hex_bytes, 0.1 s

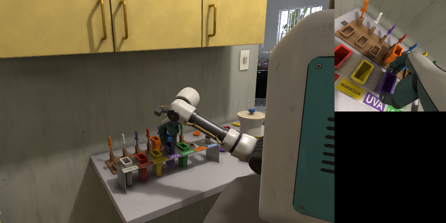R -5 398 886, 0 100 -2, -50 2 87, 47, tips 15 16 125, 23 78 125, 6 78 125, -10 43 56, -22 42 51. Base. Camera 517, -1 28 96, 100 3 0

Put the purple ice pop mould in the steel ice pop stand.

7FF7FE83A800800800AB7800800800800800800800800800800800800800800800800800800
